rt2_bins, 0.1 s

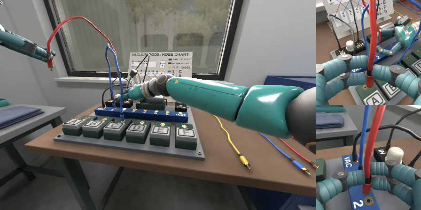R 644 165 103, 46 83 -31, 89 -46 9, 1, tips 0 -11 129, 12 5 129, -12 9 131. L 538 307 257, 62 -60 -51, -70 -71 -1, 2, tips 0 12 129, 12 -6 133, -12 -9 130. Base. Head 0 23. Camera 201 0 251, 92 0 -39, 0 -100 0

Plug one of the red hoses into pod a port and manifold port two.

0 128 128 128 128 128 128 255 128 128 128 128 128 128 128 128 128 128 128 128 128 128 128 255 128 128 128 128 128 128 128 128 128 128 128 128 128 128
